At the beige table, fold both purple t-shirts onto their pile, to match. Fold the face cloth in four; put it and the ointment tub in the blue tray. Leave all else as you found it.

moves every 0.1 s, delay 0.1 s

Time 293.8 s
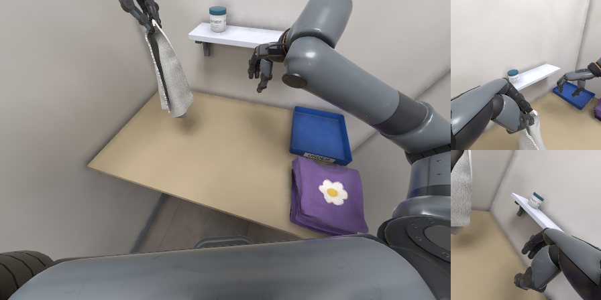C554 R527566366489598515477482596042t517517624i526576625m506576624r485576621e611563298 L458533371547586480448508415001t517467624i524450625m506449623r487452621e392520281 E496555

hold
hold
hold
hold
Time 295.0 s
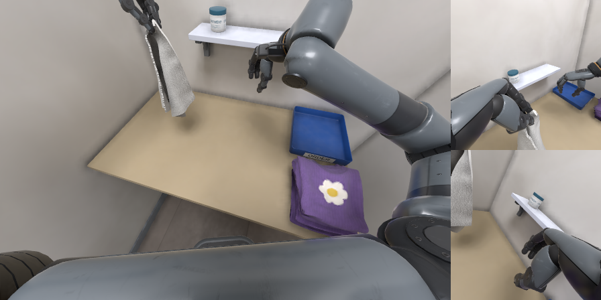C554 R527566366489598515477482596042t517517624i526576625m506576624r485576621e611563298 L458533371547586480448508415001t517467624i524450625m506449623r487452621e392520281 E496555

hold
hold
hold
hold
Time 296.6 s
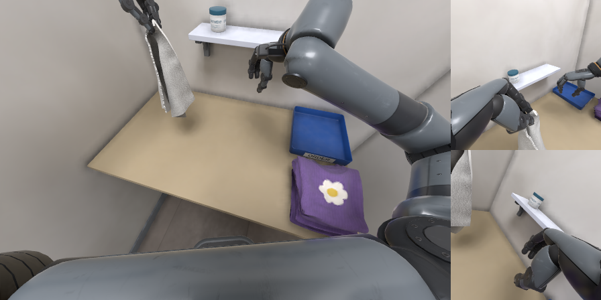C554 R527566366489598515477482596042t517517624i526576625m506576624r485576621e611563298 L458533371547586480448508415001t517467624i524450625m506449623r487452621e392520281 E496555

hold
hold
hold
hold
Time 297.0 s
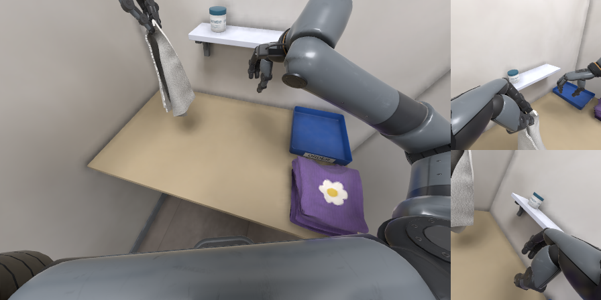C554 R527566366489598515477482596042t517517624i526576625m506576624r485576621e611563298 L458533371547586480448508415001t517467624i524450625m506449623r487452621e392520281 E496555

hold
hold
hold
hold
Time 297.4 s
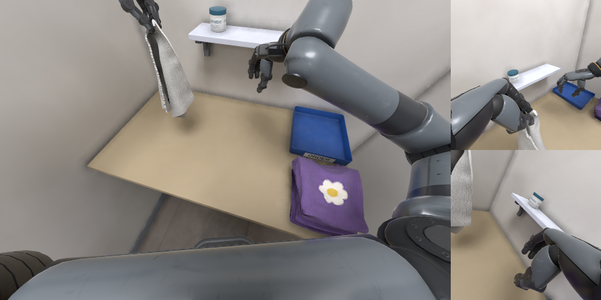C554 R527566366489598515477482596042t517517624i526576625m506576624r485576621e611563298 L458533371547586480448508415001t517467624i524450625m506449623r487452621e392520281 E496555

hold
hold
hold
hold
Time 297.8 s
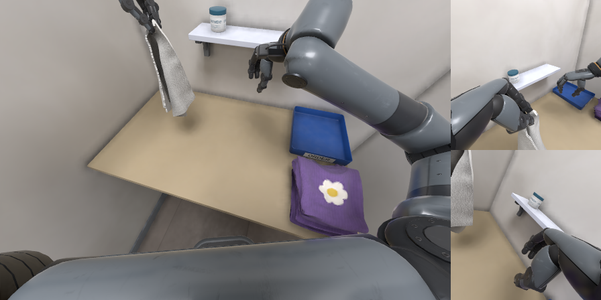C554 R527566366489598515477482596042t517517624i526576625m506576624r485576621e611563298 L458533371547586480448508415001t517467624i524450625m506449623r487452621e392520281 E496555

hold
hold
hold
hold
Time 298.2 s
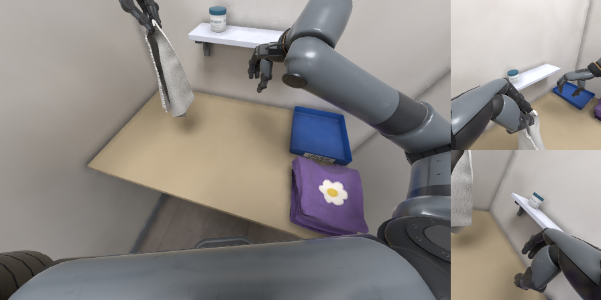C554 R527566366489598515477482596042t517517624i526576625m506576624r485576621e611563298 L458533371547586480448508415001t517467624i524450625m506449623r487452621e392520281 E496555

hold
hold
hold
hold
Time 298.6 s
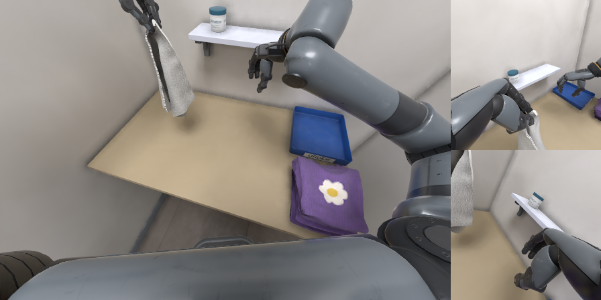C554 R527566366489598515477482596042t517517624i526576625m506576624r485576621e611563298 L458533371547586480448508415001t517467624i524450625m506449623r487452621e392520281 E496555

hold
hold
hold
hold
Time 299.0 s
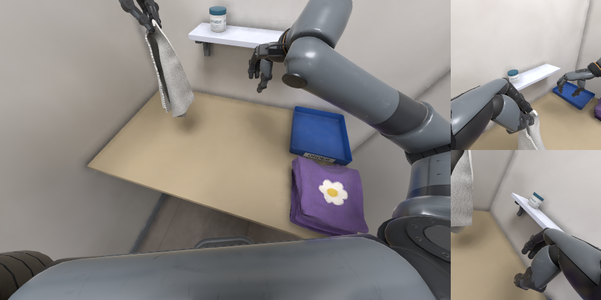C554 R527566366489598515477482596042t517517624i526576625m506576624r485576621e611563298 L458533371547586480448508415001t517467624i524450625m506449623r487452621e392520281 E496555

hold
hold
hold
hold
hold
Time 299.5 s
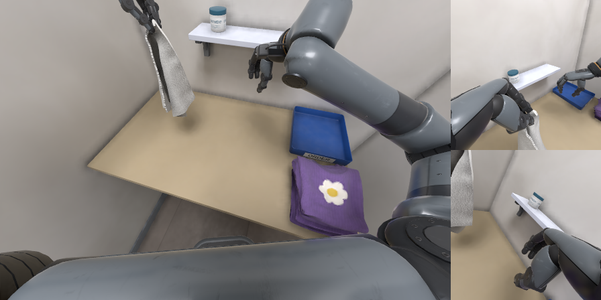C554 R527566366489598515477482596042t517517624i526576625m506576624r485576621e611563298 L458533371547586480448508415001t517467624i524450625m506449623r487452621e392520281 E496555

hold
hold
hold
hold
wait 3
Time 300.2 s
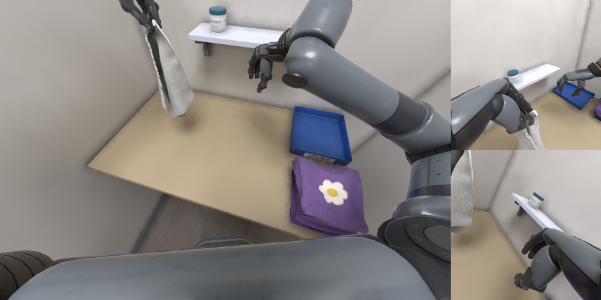C554 R527566366489598515477482596042t517517624i526576625m506576624r485576621e611563298 L458533371547586480448508415001t517467624i524450625m506449623r487452621e392520281 E496555

hold
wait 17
R498501500499500501500t500497500i500503500m500503500r500503500 L500499500501502500500
R495502501498499503500t500495500i500505500m500505500r500505500 L500499500501503500500
R491503502497498506500 L500500500501505500500
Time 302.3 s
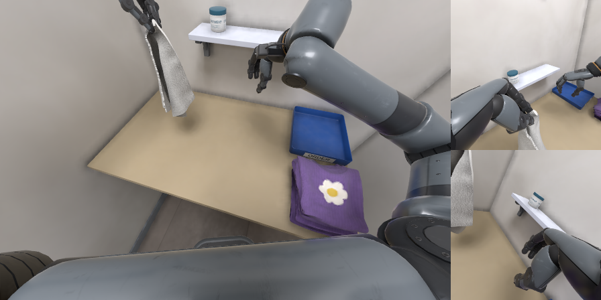C554 R525567366487598514477483596047t517515624i526578625m506579625r485579621e610563298 L458532371546586479446509416001t517466624i524450625m506449623r487452621e392520281 E496555

R489504503496498507500 L501500501501507500500
R487505504495498509500 L501499501501508500500e506500507
R485506505495498510500 L501499501502509500500
R484507504495498510500 L501499500502510500500
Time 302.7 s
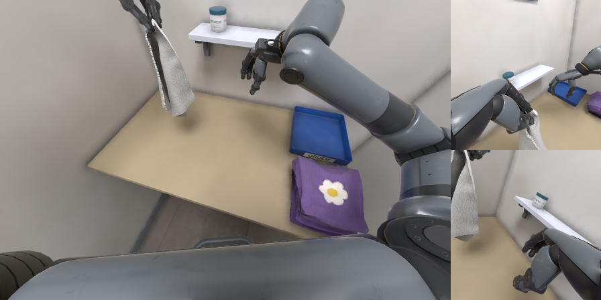C554 R519569367475596506476487596052t517513624i527580625m506581625r484581621e608567299 L458532371543587476437510423001t517466624i524450625m506449623r487452621e395520284 E496555

R484507504494498510500 L500499500502510500500
R484507504494498511500 L500499500501510501500
R484507504494498511500 L501499500501510501500
R484506504495498511500 L501498500502510500500
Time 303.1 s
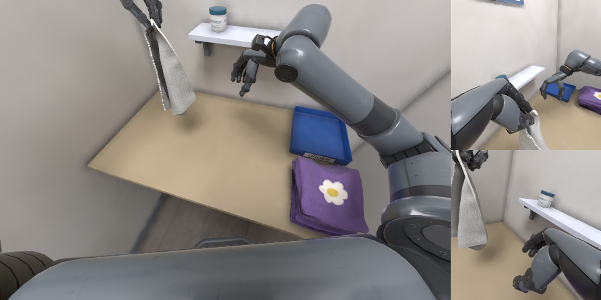C554 R513571369462592498475491596052t517512624i527580625m506581625r484581621e605571301 L458532371539588472427511432001t517466624i524450625m506449623r487452621e397521288 E496555

R484506503495497511500 L501499500502510500500
R484507504495497510500 L500499500502510500500
R484507504494498510500 L500499501502510500500
R483507504494498511500 L501499501501510500500
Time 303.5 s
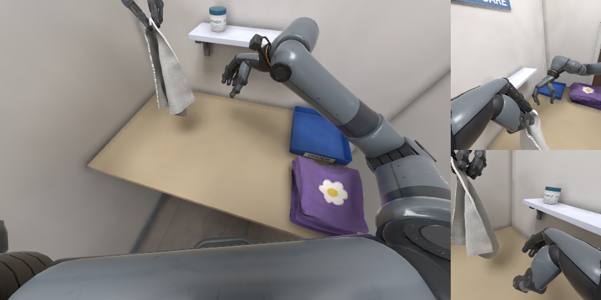C554 R505574370448585489472495596052t517512624i527580625m506581625r484581621e601576302 L458531371535589470418513444001t517466624i524450625m506449623r487452621e401522293 E496555

R484507504495498511500 L502499500501510501500
R486507503495498509500 L501499500502509501500
R488505503496498508500 L501499500502507500500
R490504502497499507500 L500499499501506500500e508496504
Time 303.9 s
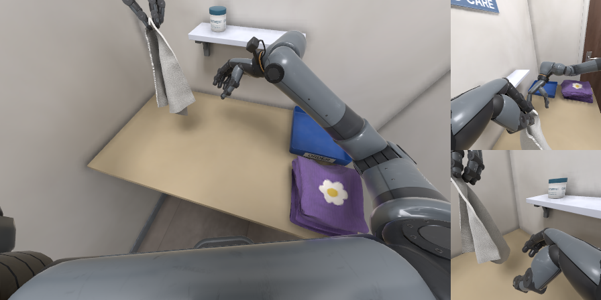C554 R497577372436574480469499595052t517512624i527580625m506581625r484581621e596582302 L458531371530590467411514457001t517467624i524450625m506449623r487452621e407522298 E496555

R493503501498500504500 L500499499500504500500
R497501501499500502500 L500499500500502500500
hold
hold
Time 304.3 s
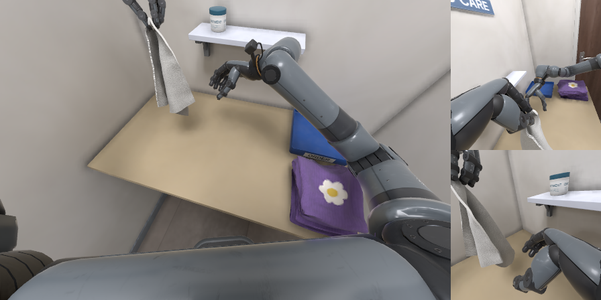C554 R495578372433571478469500595052t517512624i527580625m506581625r484581621e595583302 L458531371529590466409514461001t517466624i524450625m506449623r487452621e409521299 E496555

R500500499
hold
hold
hold
